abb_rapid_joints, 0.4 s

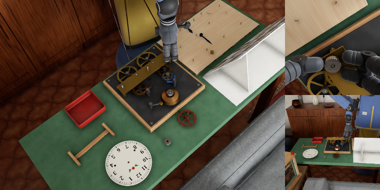R joints 132 30 -130 125 -57 20 -164, 622 -144 911, 0 0 -100, 95 -31 0, 27, tips 0 -26 159, 15 24 160, -15 24 160. Torso joints 552. Camera 1396 -490 1929, -52 13 -84, 39 91 -10
MoveAbsJ [131.6,30.3,-129.7,125.0,-57.2,20.0,-163.9], vmax, fine, tool0;
g_MoveTo 27.1;
Set_thumb [0.0,-25.6,158.7];
Set_index [15.2,24.1,159.8];
Set_middle [-15.2,23.9,160.0];
Set_torso [551.5];

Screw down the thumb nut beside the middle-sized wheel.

MoveAbsJ [131.5,30.4,-129.7,125.0,-57.3,20.0,-163.6], vmax, fine, tool0;
g_MoveTo 22.8;
Set_thumb [0.0,-22.1,158.7];
Set_index [15.2,20.6,159.8];
Set_middle [-15.2,20.4,160.0];
